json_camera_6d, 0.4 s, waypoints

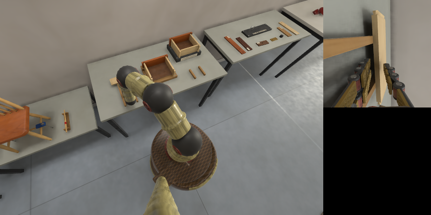R -352 -239 1177, -38 -66 65, -11 -67 -74, 29. Base. Camera 993, 1 -43 -90
{"arm": {"position": [-0.352, -0.239, 1.177], "rotation": [-0.918, 0.355, -0.178, -0.115, -0.666, -0.737], "gripper": 0.029}, "base": [0.000, 0.000, 0.000]}

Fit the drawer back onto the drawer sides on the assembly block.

{"arm": {"position": [-0.363, -0.262, 1.190], "rotation": [-0.916, 0.359, -0.181, -0.114, -0.664, -0.739], "gripper": 0.029}, "base": [0.000, 0.000, 0.000]}
